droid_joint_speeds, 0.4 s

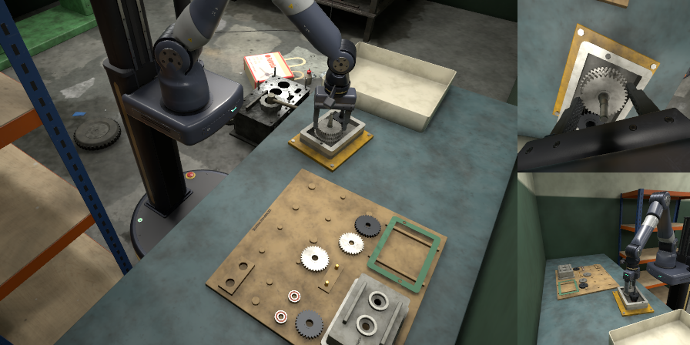R joints -23 43 91 0 45 83, 472 176 83, 1 0 -100, -86 -51 0, 75. Torso joints 521. Base. Camera 800 -662 811, -39 56 -73, 82 58 0

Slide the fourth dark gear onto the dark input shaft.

[0.07, -0.13, -0.02, -0.06, 0.14, -0.12, 0.32, 0.000, 0.000, 0.000, 0.000]
